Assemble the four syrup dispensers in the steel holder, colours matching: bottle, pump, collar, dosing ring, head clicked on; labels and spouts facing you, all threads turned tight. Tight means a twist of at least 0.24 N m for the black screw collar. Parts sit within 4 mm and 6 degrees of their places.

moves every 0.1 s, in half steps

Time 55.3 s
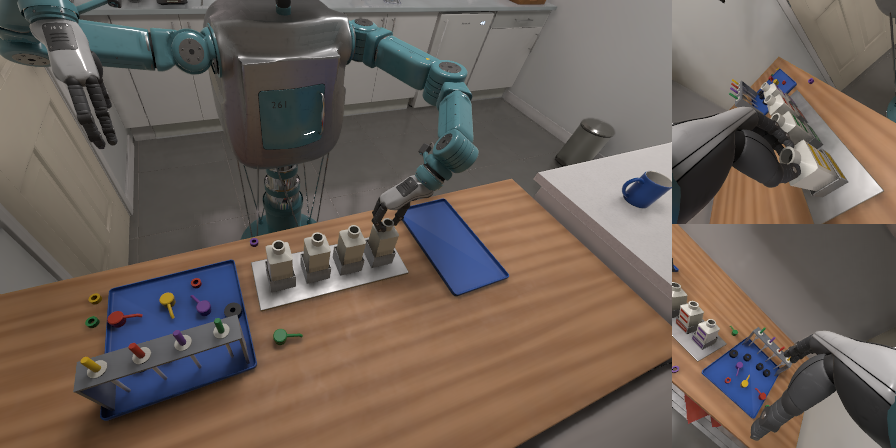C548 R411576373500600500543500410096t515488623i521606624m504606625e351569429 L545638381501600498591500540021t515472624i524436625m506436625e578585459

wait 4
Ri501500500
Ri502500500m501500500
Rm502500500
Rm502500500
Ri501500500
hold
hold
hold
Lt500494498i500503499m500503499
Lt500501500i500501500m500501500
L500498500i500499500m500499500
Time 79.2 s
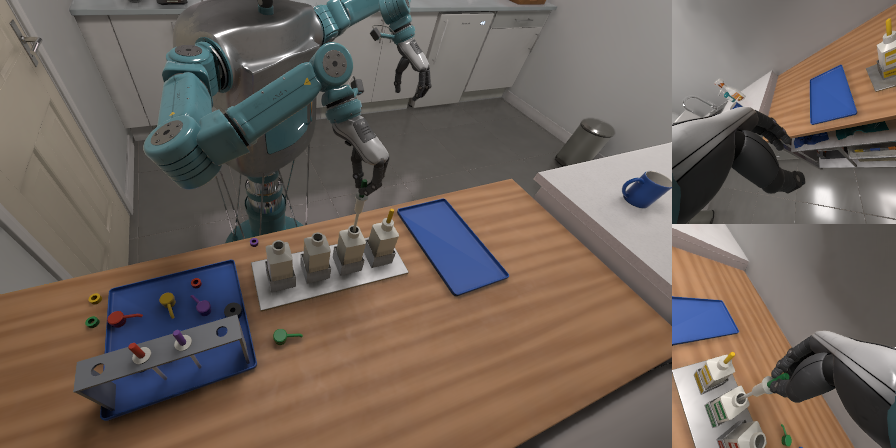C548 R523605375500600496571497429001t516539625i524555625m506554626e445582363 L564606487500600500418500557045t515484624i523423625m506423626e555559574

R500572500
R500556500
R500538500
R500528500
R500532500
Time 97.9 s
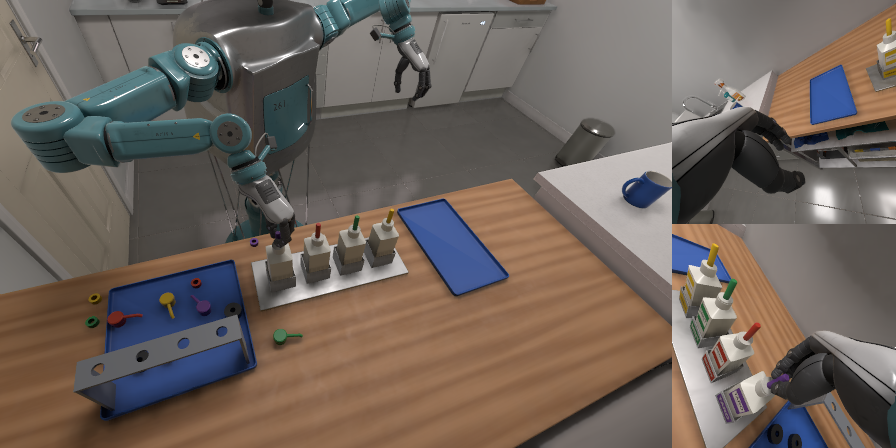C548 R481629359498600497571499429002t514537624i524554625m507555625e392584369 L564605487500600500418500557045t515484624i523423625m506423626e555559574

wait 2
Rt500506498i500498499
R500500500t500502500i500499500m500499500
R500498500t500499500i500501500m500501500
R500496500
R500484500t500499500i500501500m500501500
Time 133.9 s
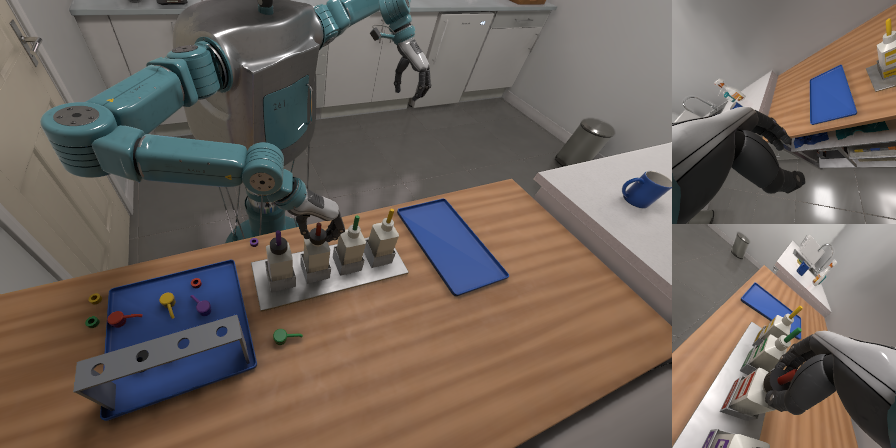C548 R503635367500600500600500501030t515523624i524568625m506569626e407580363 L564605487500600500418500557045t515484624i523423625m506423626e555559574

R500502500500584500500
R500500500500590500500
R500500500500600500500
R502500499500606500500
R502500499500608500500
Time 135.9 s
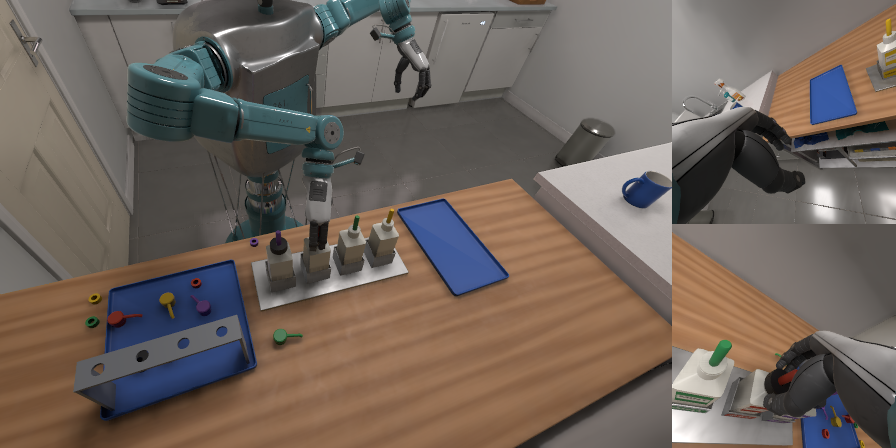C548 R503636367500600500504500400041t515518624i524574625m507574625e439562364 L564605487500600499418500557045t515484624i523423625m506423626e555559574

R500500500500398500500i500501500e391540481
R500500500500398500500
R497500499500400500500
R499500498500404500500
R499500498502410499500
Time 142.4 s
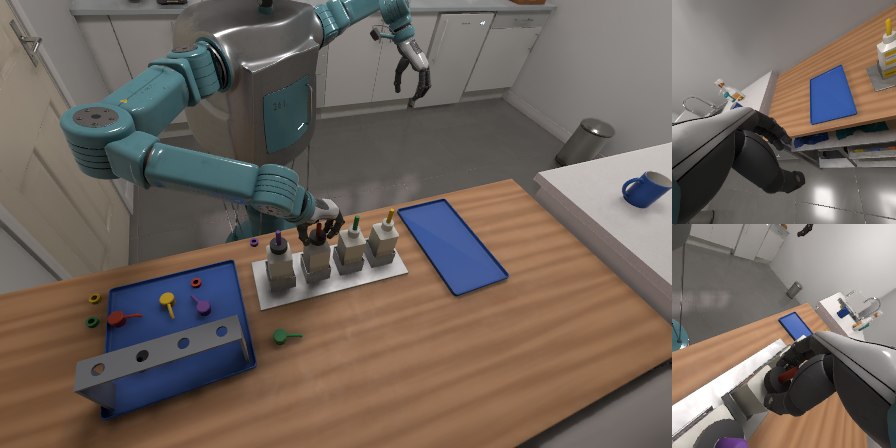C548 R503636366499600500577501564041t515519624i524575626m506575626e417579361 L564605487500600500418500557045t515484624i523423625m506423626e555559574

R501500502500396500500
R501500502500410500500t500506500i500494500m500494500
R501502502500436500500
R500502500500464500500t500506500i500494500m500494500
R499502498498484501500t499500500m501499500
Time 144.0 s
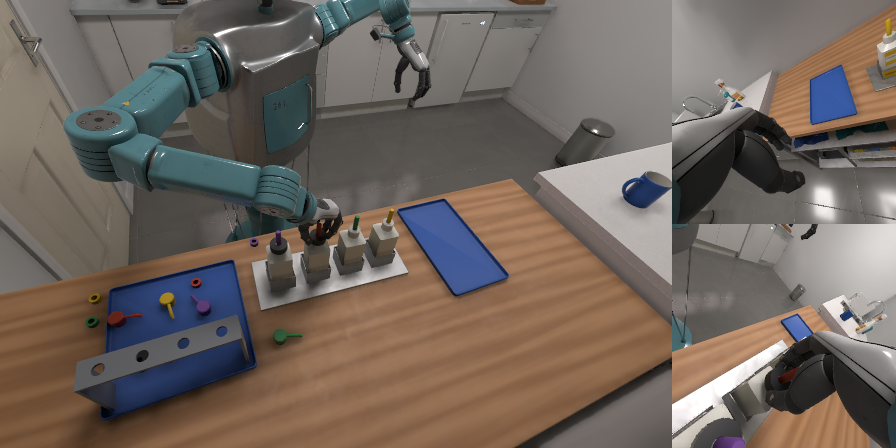C548 R503636367499600499585501552031t515523624i524569625m506569625e414580361 L564606487500600500418500557045t515484624i523423625m506423626e555559574

R500500500500588500500
R500500500500584500500e474488506
R500500500500582500500
R500500500500584500500
R502500499499586498500e516504496
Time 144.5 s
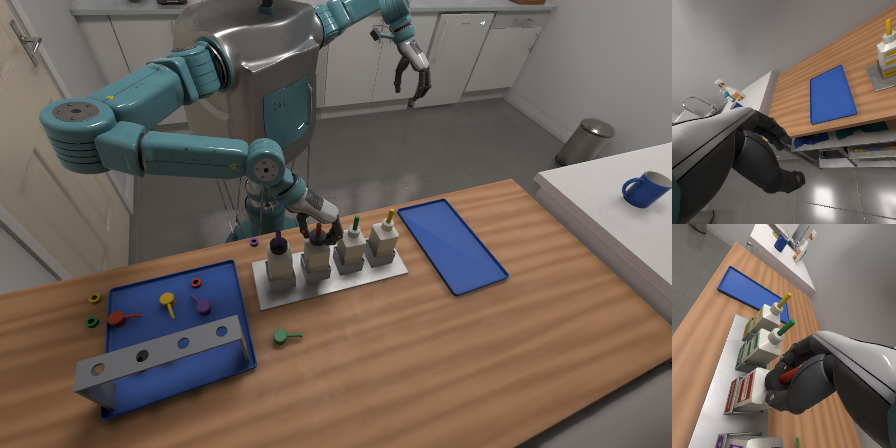C548 R502636367499600500599501485031t515523624i524569625m507569625e408578363 L564606487500600500418500557045t515484624i523423625m506423626e555559574

R502500499499592498500
R502500499500600500500
R502500499500604500500
R502498499500604500500
R502500499498604501500e603482500
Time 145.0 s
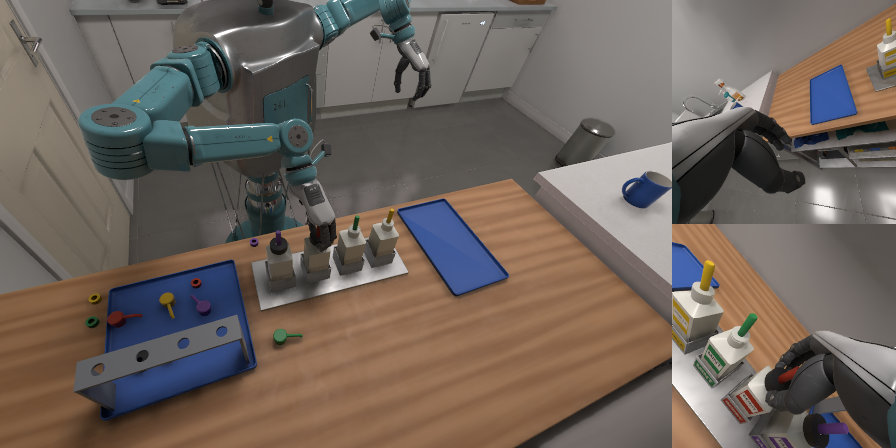C548 R503636367500600501543501410031t515523624i524569625m507569625e425578360 L564605487500600500418500557045t515484624i523423625m506423626e555559574

R502500499498604501500
R500498500498604501500e598488515
R500500500501602502500e591470522
R500500500501602502500e585446531
R500498500498602501500t501510498i500495499e576446534
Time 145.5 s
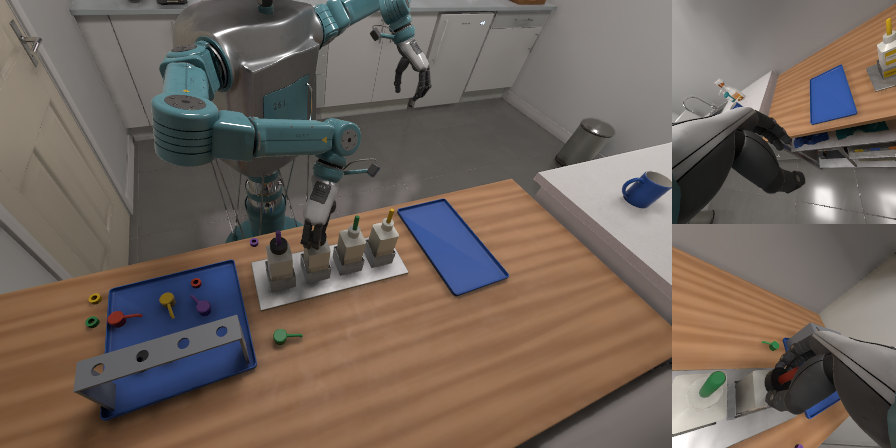C548 R503637367500600501452500412031t515523624i524569625m507569625e450570365 L564606487500600500418500557045t515484624i523423625m506423626e555559574

R500498500498582501500t500504500i500498500m500498500e556462527
R502500499500554500500t500499500i500501500m500501500e533480517
R500500500500496500500t500499500m500501500
R500500500500436500500t501499500i500502500m500502500e471484492
R500500500500404500500t500498500i500502500m500502500
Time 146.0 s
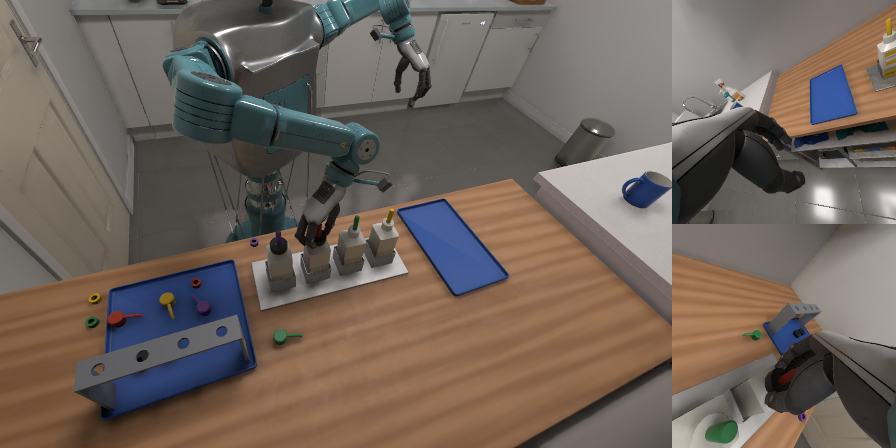C548 R503636367500600500436500423034t515521625i524571625m507571626e455564368 L564606487500600500418500557045t515484624i523423625m506423626e555559574

R500500500500398500500t500497500i500503500m500503500
R500500500500398500500t500498500
R500500500502398499500m500502500
R498500501502398499500i500501500
R498500501502398499500e389544481
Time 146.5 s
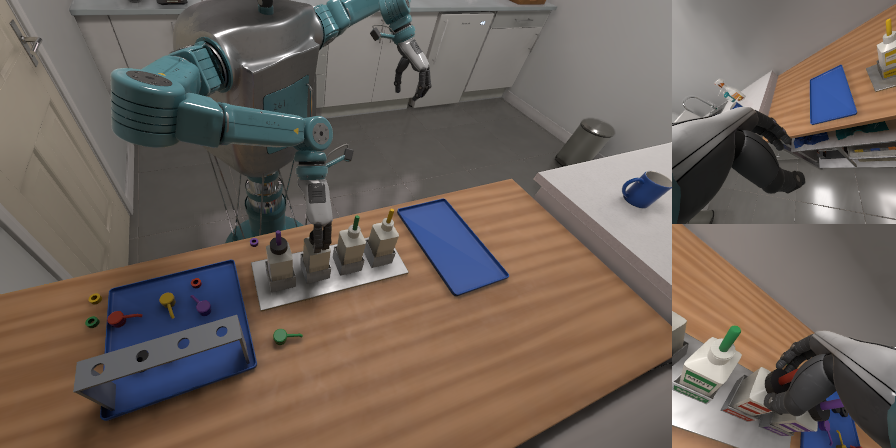C548 R503636367500600500525500403040t515519624i524574625m507574626e433565363 L564605487500600499418500557045t515484624i523423625m506423626e555559574

R500500500500398500500
R499502498500400500500
R499502498500404500500
R499500498502410499500
R499500498503416501500
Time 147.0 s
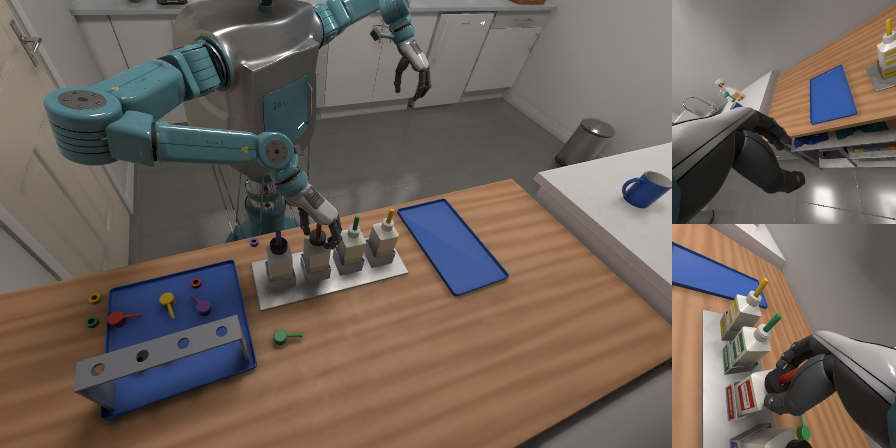C548 R503637367499600500591501459040t515519625i524574625m507575626e410574363 L564606487500600500418500557045t515484624i523423625m506423626e555558574

R499500498502420499500
R501500497500424500500
R501500497500422500500e512514497
R501500502500418500500e523528493 Le500504500
R501500502502414499500e533532491
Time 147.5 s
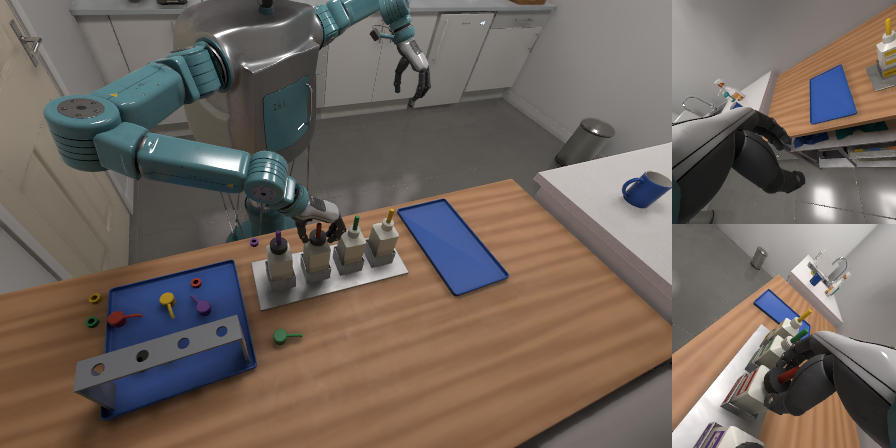C548 R503637367499600500595501530040t515519625i524574625m507575626e411578362 L564606487500600500418500557045t515484624i523423625m506423626e555559574

R500500500502408499500
R501500502500400500500
R501500502500396500500
R501500502500404500500t500505500i500496500m500495500
R501502502500428500500t500506500i500495500m500494500
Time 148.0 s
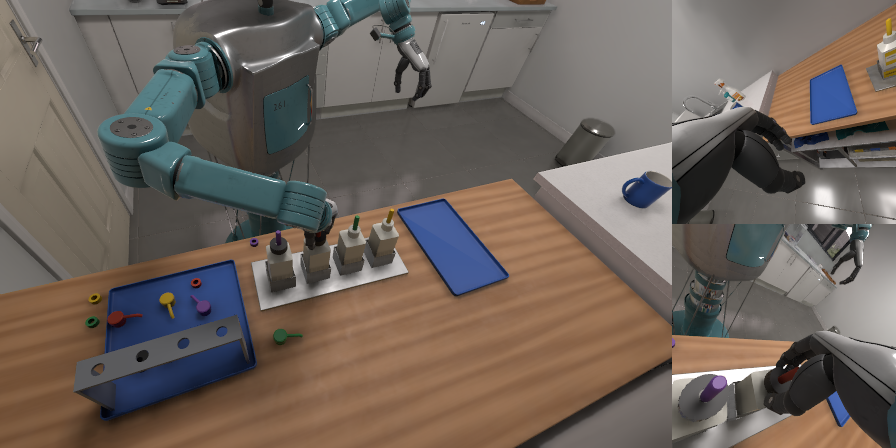C548 R503636367500600500537500593038t515520625i524573625m507574626e430582360 L564605487500600500418500557045t515484624i523423625m506423626e555559574

R500502500500454500500i500495500m500494500e543498505
Rt499500500i500495500
R500500500498494501500t500504499i499499500m500498499
Rt500509498i499498499m500496498
R500502500500500500500t501514497i499496499m500495498
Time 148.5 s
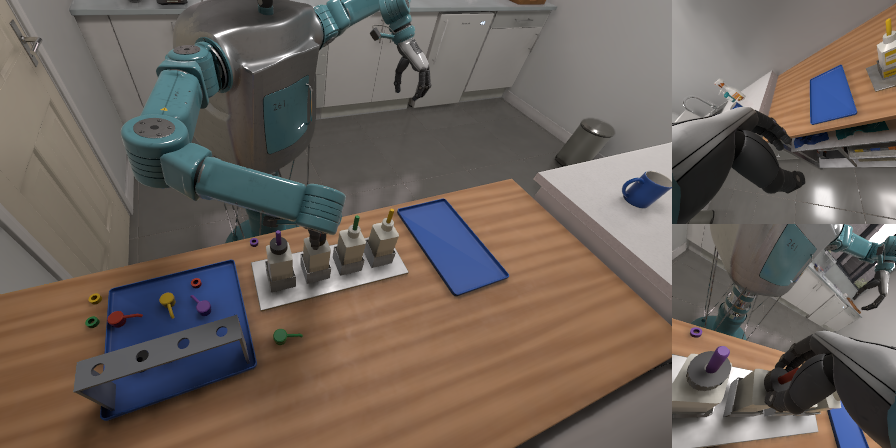C548 R503637367500600500517500599032t515523624i524570626m507569626e436581361 L564605487500600500418500557045t515484624i523423625m506423626e555559574

Rt501512497
R500500500500518500500t501517496i499492498m499492497
R500500500498560501500t502528491i498486496m499486495
R499500498498596501500t503532488i498484495m499484493e407492498
R497500499500610500500t503533488i498484495m500484494
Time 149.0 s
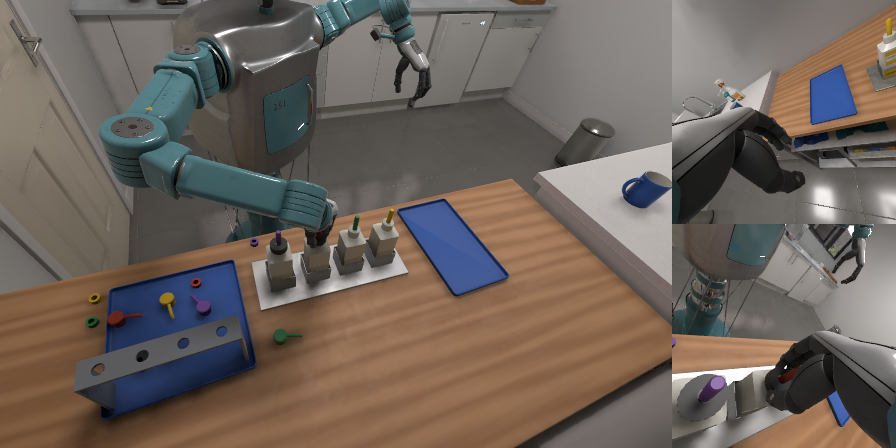C548 R503637367499600499553501585029t515525624i524569625m506568625e425581360 L564605487500600500418500557045t515484624i523423625m506423626e555559574

R500500500499608498500
R500500500499600498500
R500500500499590498500m499484494
R500500500500586500500
R500500500502584499500e483494505
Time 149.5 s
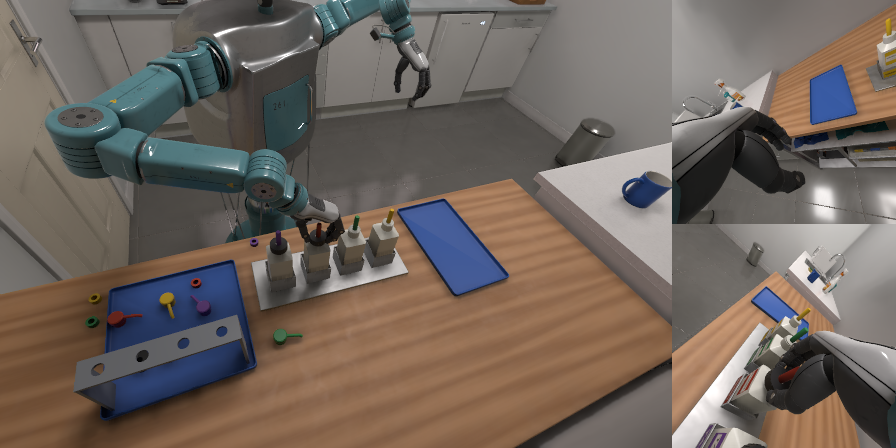C548 R503637367499600499599501512029t515525624i524569625m506568625e408580363 L564605487500600500418500557045t515484624i523423625m506423626e555559574

R500500500500584500500
R500500500500590500500
R502500499499596498500
R502500499499602498500
R502498499500608500500
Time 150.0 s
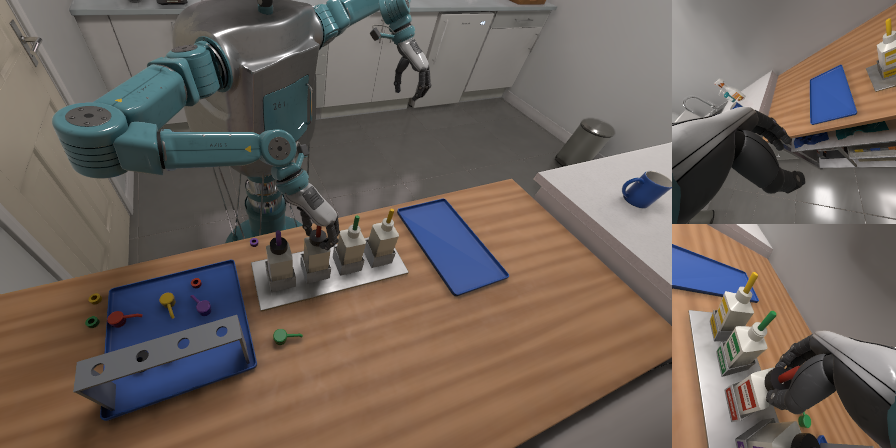C548 R503637367500600501575501434029t515525624i524569625m506568625e414579361 L564605487500600500418500557045t515484624i523423625m506423626e555559574

R502498499498596501500e590486493
R502498499498576501500
R499500498498562501500
R500500500498556501500
R500500500500556500500
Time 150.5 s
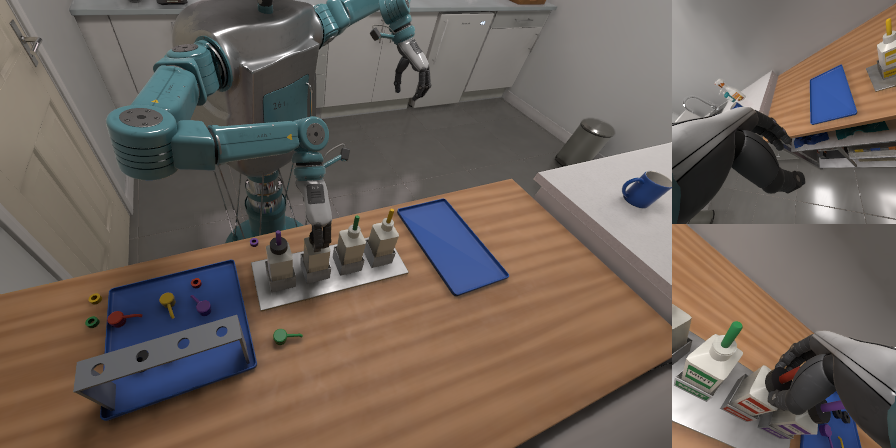C548 R503637367500600500515500401029t512525624i524568625m506569625e433577361 L564605487500600500418500557045t515484624i523423625m506423626e555558574

R500500500500556500500e552496507
R500500500501556502500t510533488i498485496m499482493e554482511
R500500500501556502500e553476514
R499500498500546500500t514533488i498487496e539478512
R497498499498532501500
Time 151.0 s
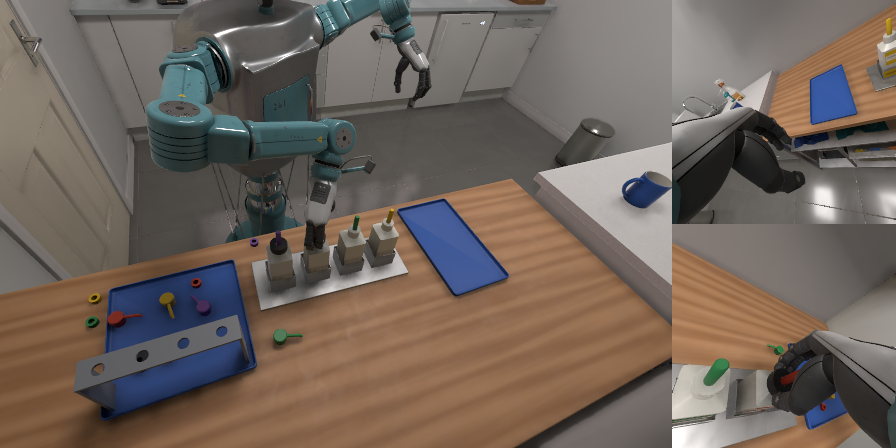C548 R503637367500600500468500405027t506526623i525566625m507570626e446574363 L564606487500600500418500557045t515484624i523423625m506423626e555559574

R498498501500524500500t517533488m498480492e517490506
R498500501500522500500e516484507
R498498501500522500500t519533487i496488496
R498498501500520500500e516492507
R500500500500494500500
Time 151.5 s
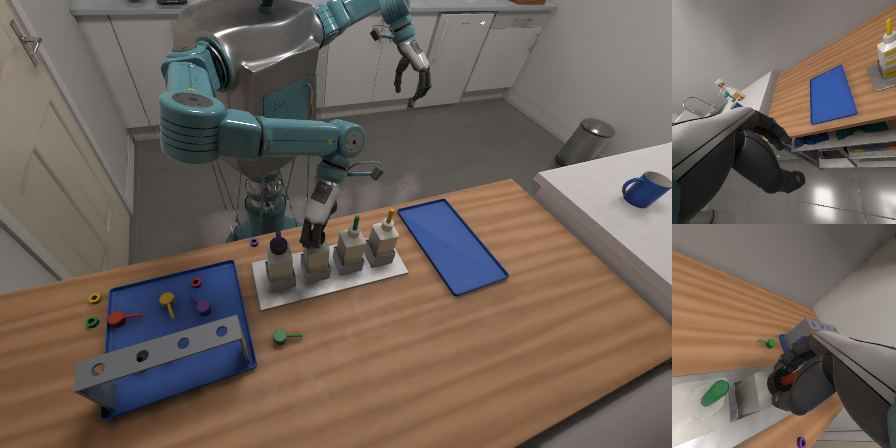C548 R503637367500600500451500413027t507526623i525565624m507570626e450571365 L564606487500600500418500557045t515484624i523423625m506423626e555559574

Rt520533487
hold
R497500499
Rt519533487i496486496
Rt511519495i498492498m499489496
R497498499t500502500i500499500m500499500
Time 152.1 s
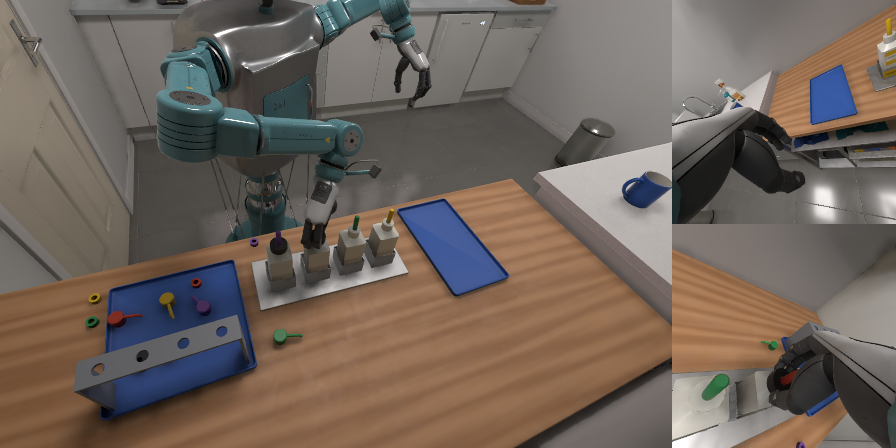C548 R503637367500600500458500409028t511525624i525566625m506570626e449571365 L564606487500600500418500557045t515484624i523423625m506423626e555559574

Rt499499500i500501500m500501500
R500496500t500499500i500502500m500501500e503488503
Rt501499500i500503500m500502500e504482505
R500496500t501499500i500503500m500502500
R500490500t502494500i500506500m500505500
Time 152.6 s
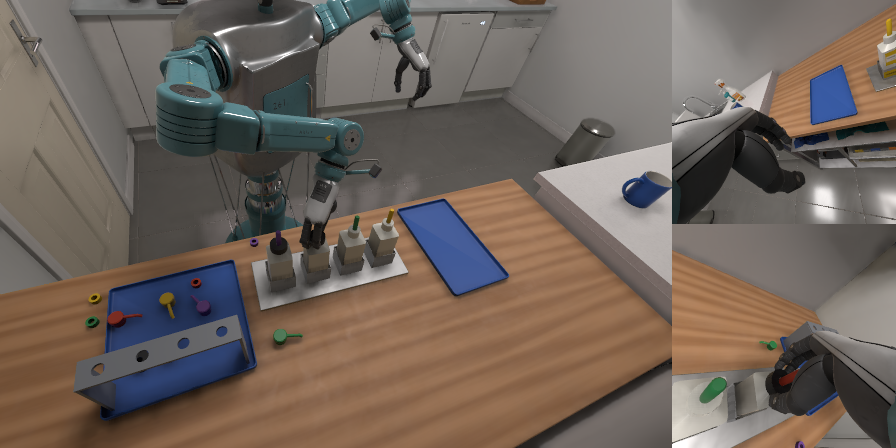C548 R503636367500600499456499410034t509522624i525570625m506573626e449568365 L564605487500600499418500557045t515484624i523423625m506423626e555558574

R498480501t503493500i499507500m500505499
R484458498500494500500t504495500m500502499e474472500
R453434491500482500500t504499500i499502500e431452495
R423428479500472500500
R404450463502466499500
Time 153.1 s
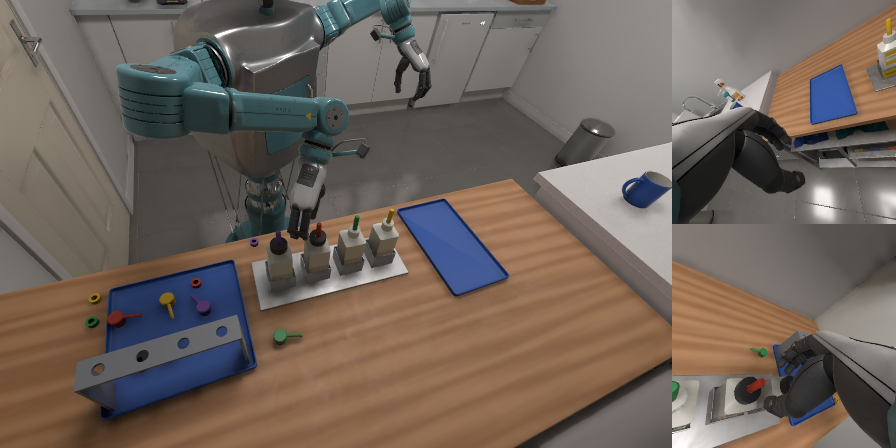C548 R494623365500600499467499405045t514517624i524576625m506577625e435561364 L564606487500600499418500557045t515484624i523423625m506423626e555559574

R397482451501466502500
R398508444501466502500
R402528442500466500500
R403542439500466500500
R407550440501466502500
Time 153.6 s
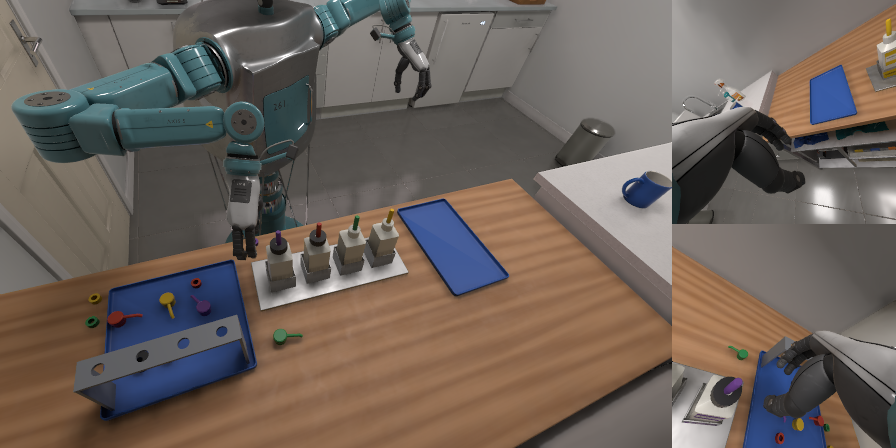C548 R467626350501600500499500400044t515517624i524576625m506577625e394579368 L564606487500600499418500557045t515484624i523423625m506423626e555559574

R412558440501466502500
R414564440498464501500
R417566438498464501500e422564580
R420570439500466500500e444552571
R424574440500466500500
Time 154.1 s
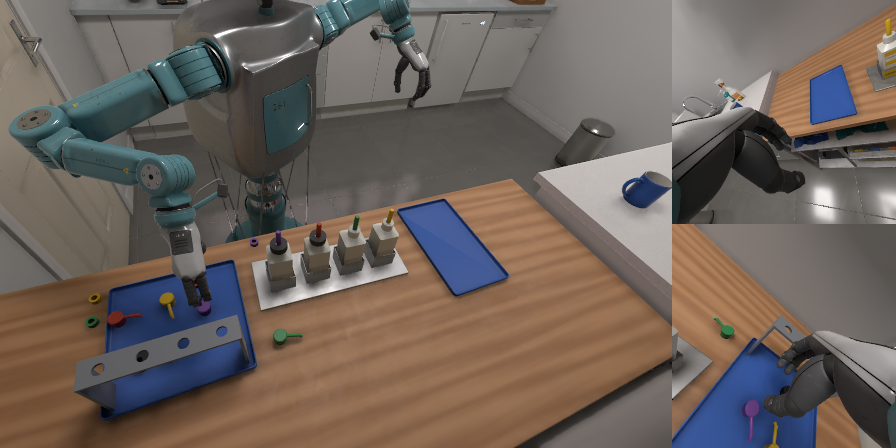C548 R445643334500600501531501405044t515517624i524576625m506576625e370599388 L564605487500600499418500557045t515484624i523423625m506423626e555559574

R429576440498464501500
R431578439498464501500e485504521
R442570446498470501500e496502506
R461548462497482499500
R479528478500490500500
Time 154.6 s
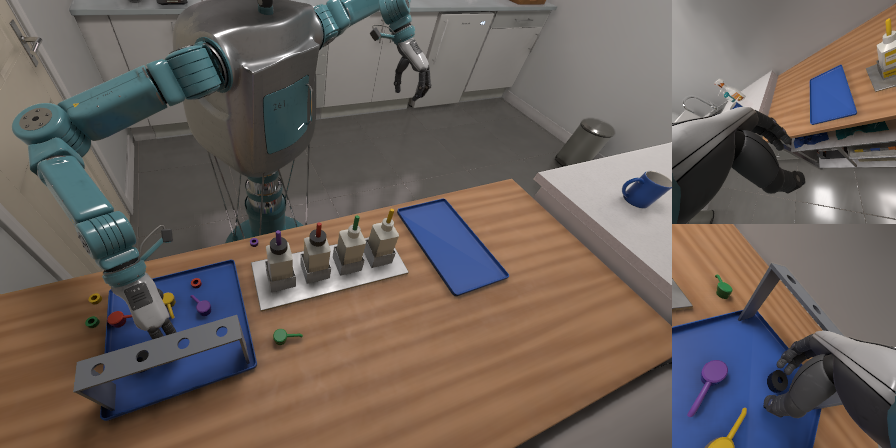C548 R428661319500600500555500417044t515517624i524576625m506576625e367600392 L564605487500600500418500557045t515484624i523423625m506423626e555559574

R489518487500496500500
R494512491
R499506496
hold
hold
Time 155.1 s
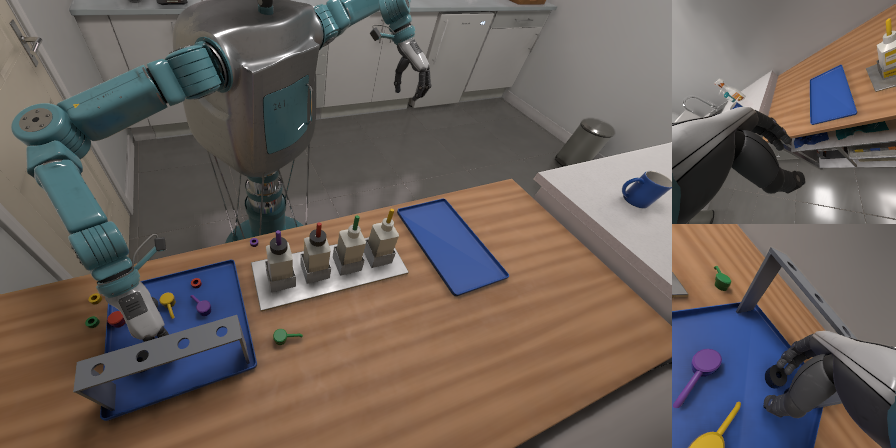C548 R427664318500600500557500418044t515517624i524576625m506576625e368600391 L564605487500600500418500557045t515484624i523423625m506423626e555559574

R504504490
R511510479500498500500
R514514475
R513516478
R509516486e515486479
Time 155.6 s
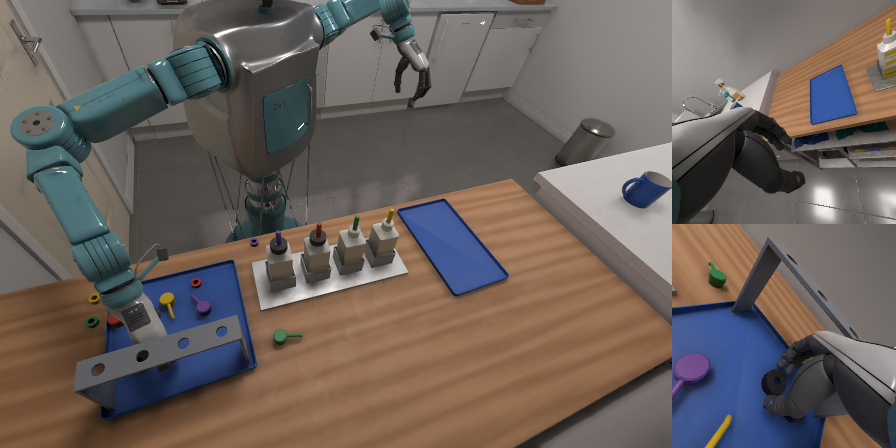C548 R429667313500600500557500418044t515517624i524576625m506576625e371598386 L564606487500600500418500557045t515484624i523423625m506423626e555559574

R504518494t501503500i500498500m500498500e509484486
R500516500t501505500i500496500m500495500e505488491
R498510501i500496500e502488495
Rt500504500i500496500m500495500e502488495
Rt500503500i500496500m500495500
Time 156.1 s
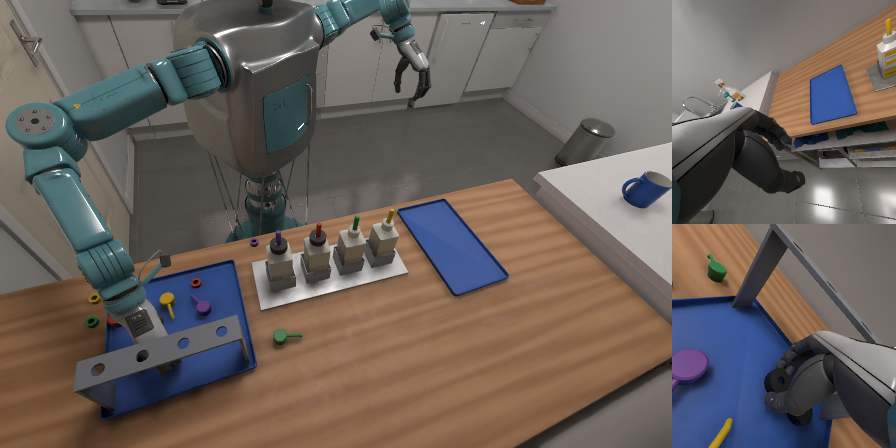C548 R429670312500600500557500418035t515522624i524572625m506571625e373595384 L564606487500600500418500557045t515484624i523423625m506423626e555559574

Rt500503500i500496500m500495500
Rt500498500i500496500m500501500
Ri500496500m500501500
Rt500505499i499500500m500497499
R501500502t501510499i499500500m500495499
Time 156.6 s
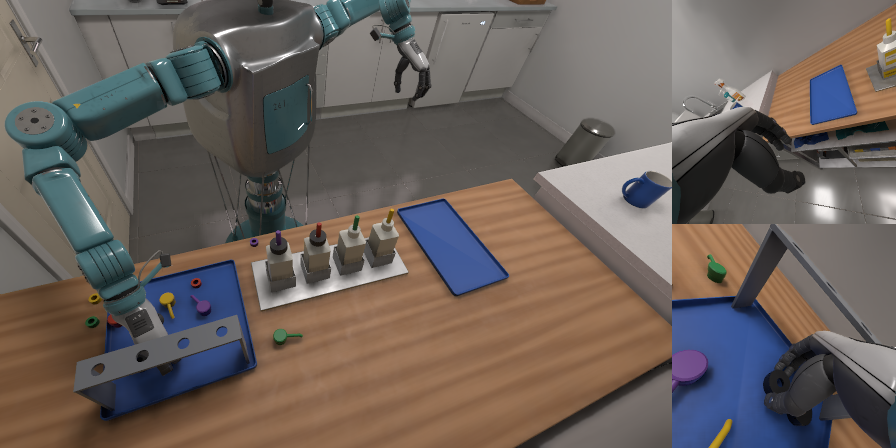C548 R430670312500600500557500418033t515520624i524568625m506570625e373594384 L564605487500600500418500557045t515484624i523423625m506423626e555559574

R504496509500494500500t501508499m500496499
R509488522500486500500t500507499i500498499e490492508
R526474550500466500500t500508499i500496499m500495499e482486516
R547462574500448500500m500495498e481490518
R561450577500438500500t500509498e486494514
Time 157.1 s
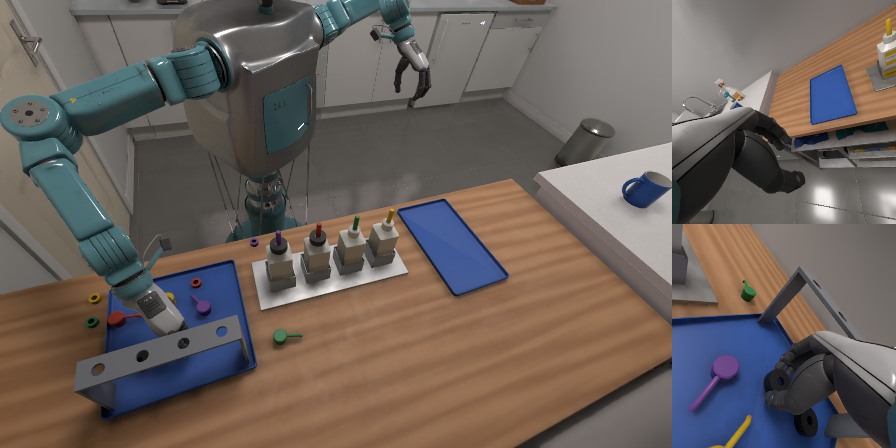C548 R435665322500600500575500433031t516523624i524569625m506569625e370593387 L564605487500600500418500557045t515484624i523423625m506423626e555559574

R568440570500436500500t500511498i499496499m500494498e503500497
R576434556500436500500t500512497i499495499m500494498e516494481
R581430547502436499500e530492467
R583428540503434501500
R585426535502434499500m500493498
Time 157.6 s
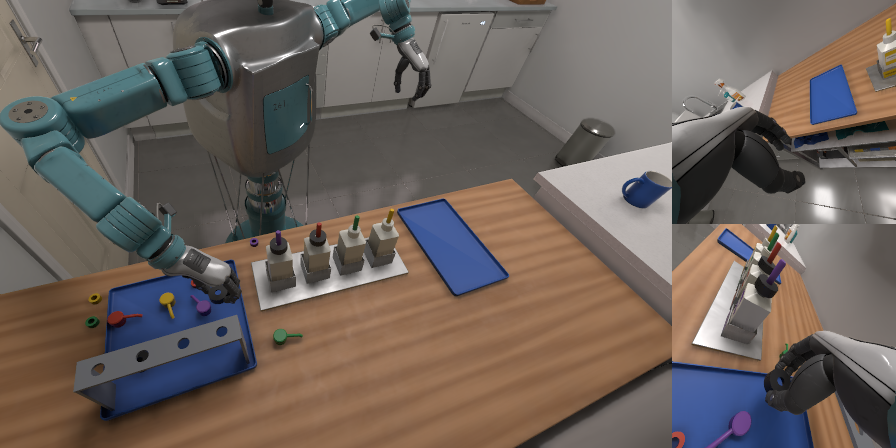C548 R455647337500600500599500487030t515523624i524569625m506569625e375591381 L564606487500600500418500557045t515484624i523423625m506423626e555559574

R586428533502436499500
R587430530500438500500
R589434529500438500500
R590436531500436500500
R593440534500436500500
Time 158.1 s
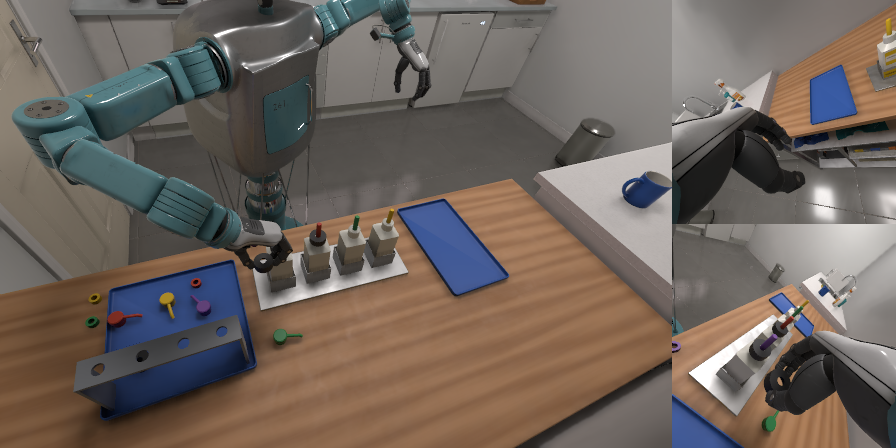C548 R479629345500600500590500545030t515523624i524569625m506569625e397580366 L564605487500600500418500557045t515484624i523423625m506423626e555559574

R594446536500438500500e619450470
R595452540500438500500e627454478
R596458546500436500500e634462490
R597472554500436500500e638474501
R597480561500438500500e639480514
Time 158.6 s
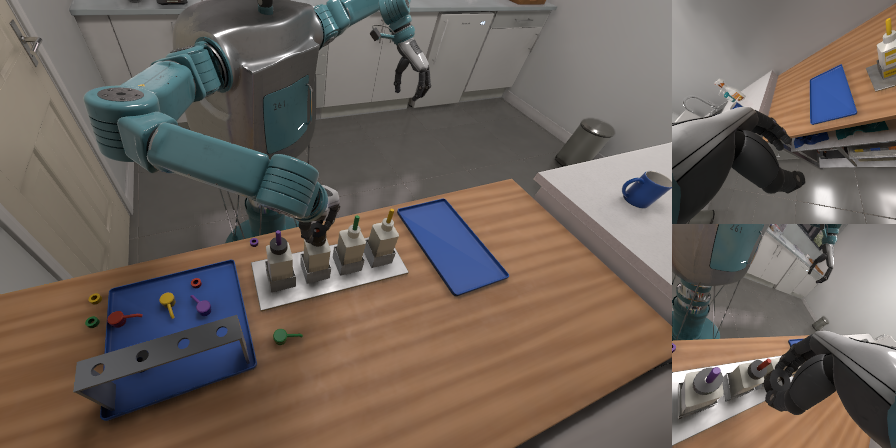C548 R504617357500600500549500587030t515523624i524568625m506569625e431569362 L564606487500600500418500557045t515484624i523423625m506423626e555559574

R591496567500438500500
R582508571500440500500
R559512556500454500500
R534510538500472500500
R518510523499484498500
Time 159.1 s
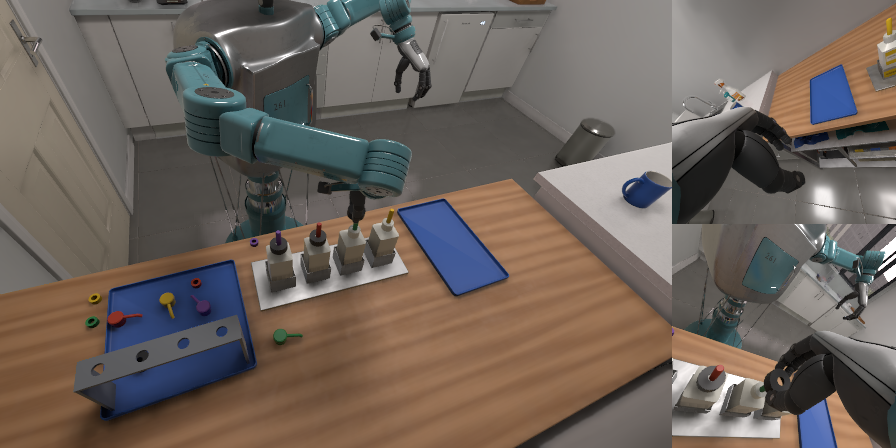C548 R522618372499600500506500600030t515523624i524568625m506569625e459570369 L564606487500600500418500557045t515484624i523423625m506423626e555559574

R512508515499488498500
R507504508
hold
hold
hold
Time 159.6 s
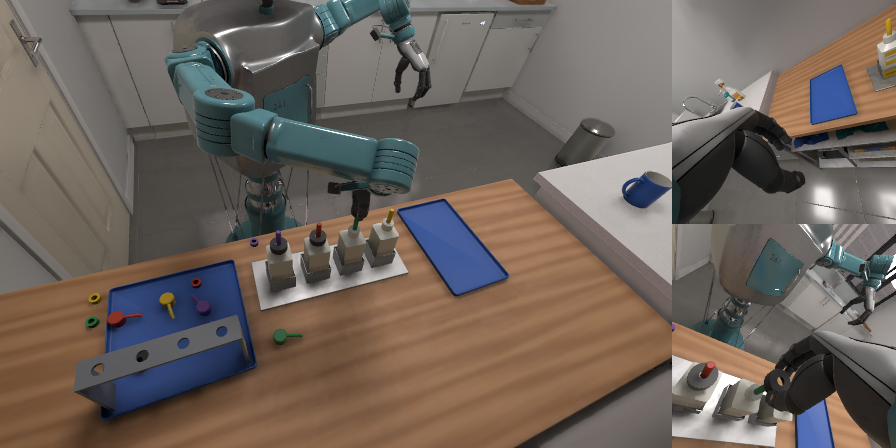C548 R524619374500600500500500600030t515523624i524568625m506569625e461571370 L564605487500600500418500557045t515484624i523423625m506423626e555559574

hold
R497520499e501502497
R496538500
R497538499
R500532500
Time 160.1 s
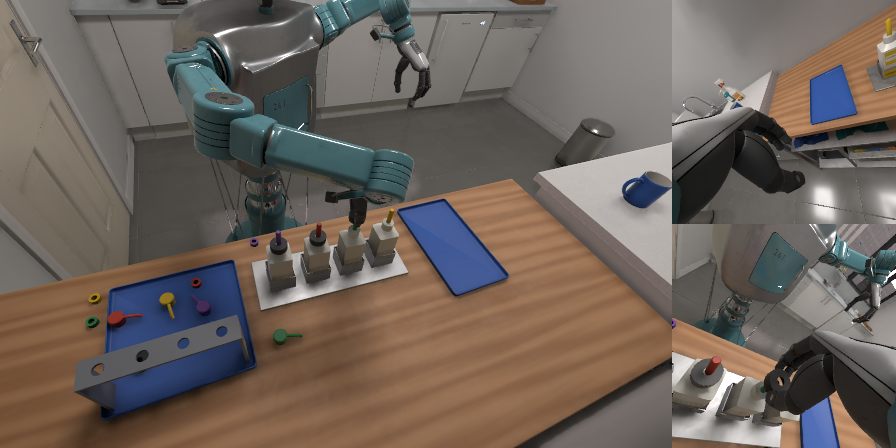C548 R524625374500600500500500600030t515523624i524568625m506569625e461573369 L564605487500600500418500557045t515484624i523423625m506423626e555559574

R500540500
R498548501
R498542501
R500526500
R500512500
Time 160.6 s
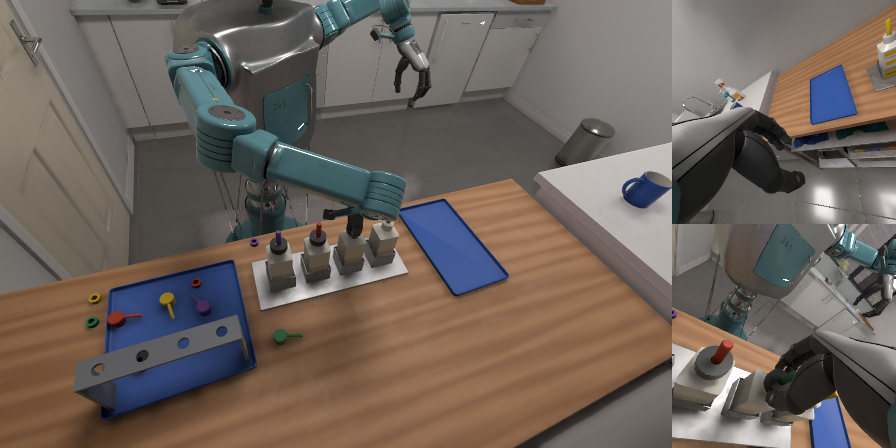C548 R523635374500600500500500600030t515523624i524568625m506569625e461578369 L564606487500600500418500557045t515484624i523423625m506423626e555559574

hold
hold
R499502498501544502500e458488482
R499502498501588502500
R497502499500608500500e396474466
